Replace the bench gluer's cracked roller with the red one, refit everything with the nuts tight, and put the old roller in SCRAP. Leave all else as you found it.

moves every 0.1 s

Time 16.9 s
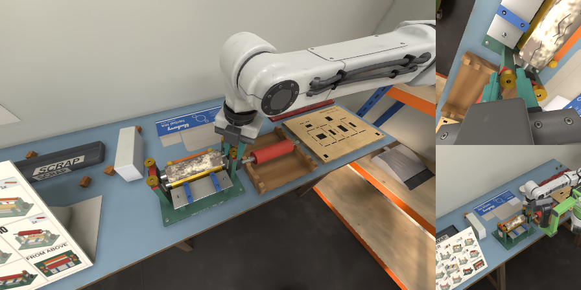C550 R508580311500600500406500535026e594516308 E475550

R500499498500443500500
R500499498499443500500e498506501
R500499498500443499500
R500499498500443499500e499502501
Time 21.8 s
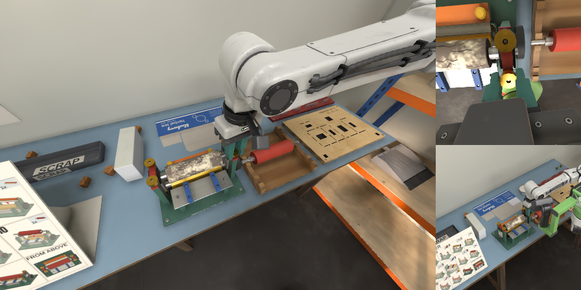C550 R508580311500600500582500557024e593509307 E475550

R500499499500443500500
R500499499500443500500
R500499499500443500500e499507501
R500499499500443500500
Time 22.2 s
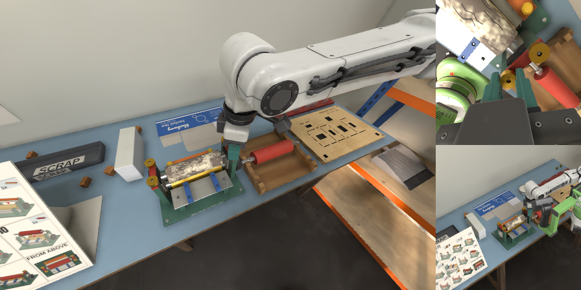C550 R508580311500600500513500599024e593512307 E475550

R500499499500443500500e500503500
R500499499500443500500
R500499499500443500500
R500499499500443500500e499505501
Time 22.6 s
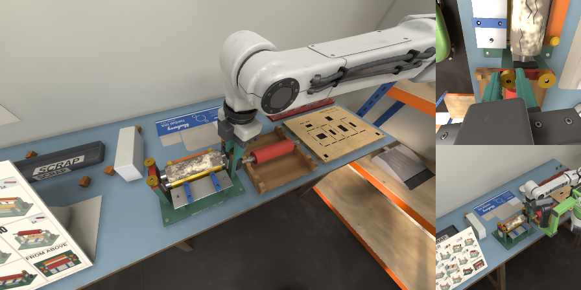C550 R508580311500600500435500576024e594514307 E475550

R500499499500443500500
R500499499500443500500
R500499499500443500500e498505501
R500499498500443500500
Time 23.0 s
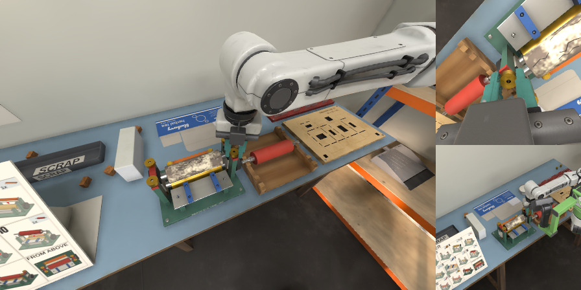C550 R508580311500600500400500503024e594517308 E475550

R500499498500443500500
R500499498500443500500e498505501
R500499499500443500500
R500499499500443500510e501502500
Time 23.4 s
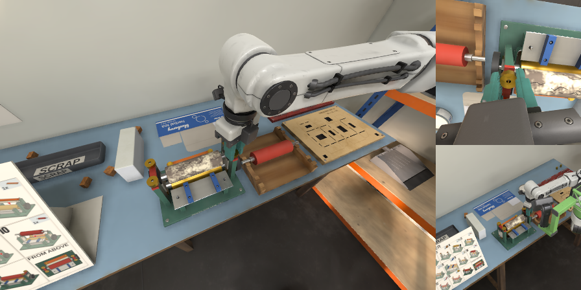C550 R507581311500600500431500428024e594520308 E475550

R500499499500443500500
R500499499500447500500
R500499499500466500500
hold
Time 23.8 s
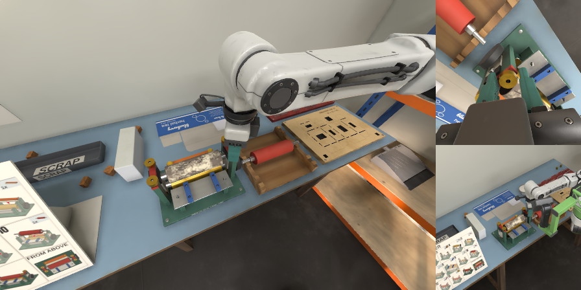C550 R507580311500600500485500401034e594522308 E475550

R500500500500498500500
hold
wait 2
R500499500500523500500e499495500
R500499499500546500500
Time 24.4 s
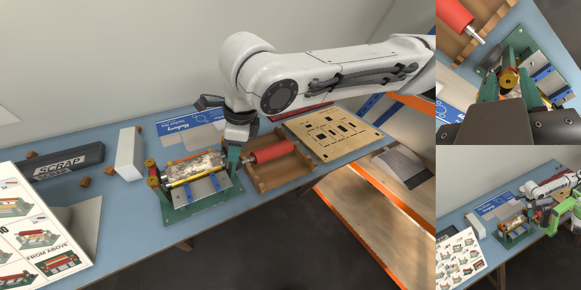C550 R507580311500600500473500404034e594521308 E475550

R501500500500556500500e500493499
R500501500500557500500
R500499500500557500500
R500499500500556500500e500492499
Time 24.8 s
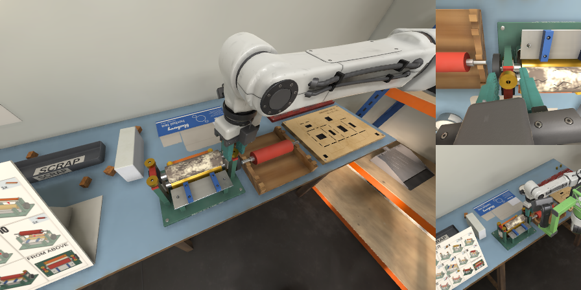C550 R507580311500600500411500455034e594519308 E475550

R500500500500556500500
R500500499500557500500
R500500499500557500500e498495500
R500500500500557500500
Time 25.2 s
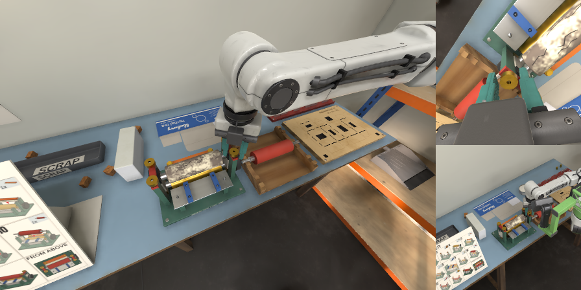C550 R507580311500600500407500536034e594516308 E475550

R500500500500557500500e500491499
R500500500500556500500
R500499500500556500500
R500499500500557500500e498495500
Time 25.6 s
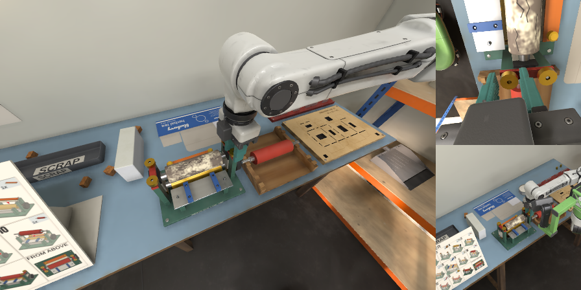C550 R507580311500600500463500593034e593514308 E475550

R501499500500557500500
R500500499500556500500e499492499
R500501499500556500500
R500500500500557500500e499492499
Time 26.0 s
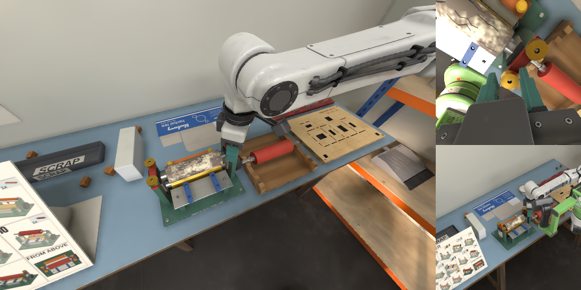C550 R507580311500600500544500590034e593511307 E475550

R500499500500557500500
R500499500500557500500
R500500500500557501500e499491498
R500500500500556501500
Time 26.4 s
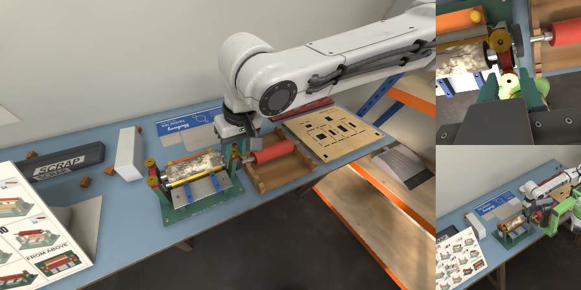C550 R507580311500600500596500527034e592508307 E475550

R500499500500556500500
R500500500500557500500
R500500500500557500500e500490498
R501500500500553500466
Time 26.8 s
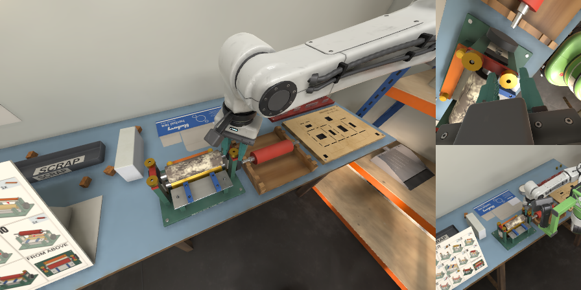C550 R508580311500600500585500447034e592505306 E475550

R500499500500534500500
R500499500500511500500
R500499500500481500500
R500500500500456500500e502506501
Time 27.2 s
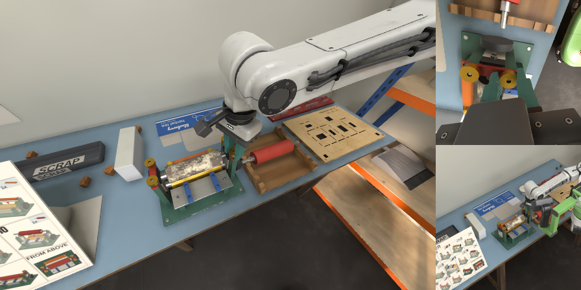C550 R508580311500600500574500432026e592504306 E475550

R500500499500445500500
R500500499500443500500
R500500499500443500500e502507501
R500500499500443500500
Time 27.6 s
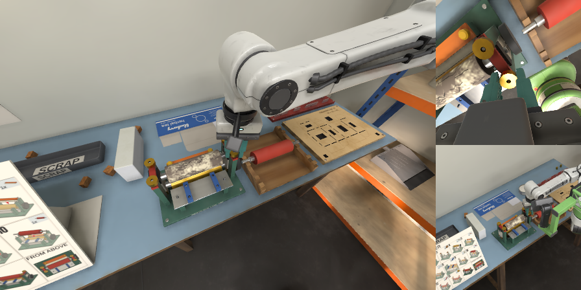C550 R508580311500600500600500508025e592507307 E475550

R500500499500443500500
R500500499500443500500e501506501
R500500499500443500500
R500500499500443500500
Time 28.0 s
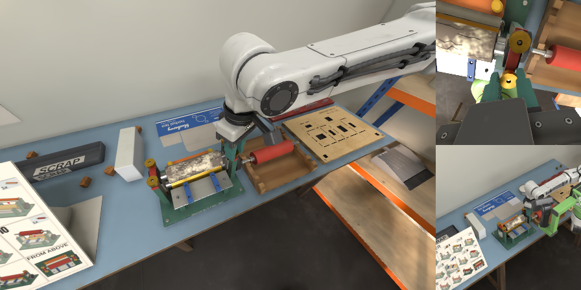C550 R508580311500600500561500579025e593510307 E475550

R500500499500443500500e499507501
R500500499500443499500
R500500499500443500500
R500500499500443500500e501505500
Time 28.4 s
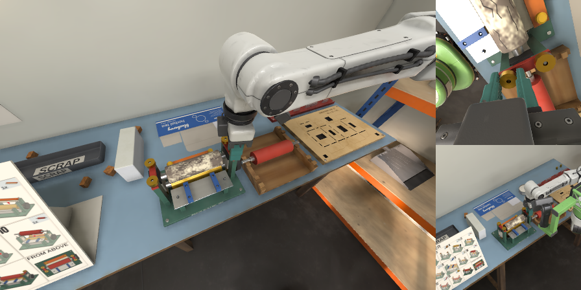C550 R508580311500600500482500598025e594514307 E475550

R500500499500443500500
R500500499500443500500
R500500499500443500500e499505501
R500500499500443500500
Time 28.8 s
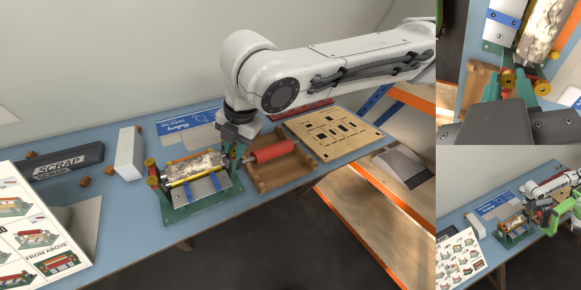C550 R508580311500600500415500553025e594516308 E475550

R500500499500443500500
R500500498500443500500e498506501
R500500498500443500500
R500500498500443500500e500503500
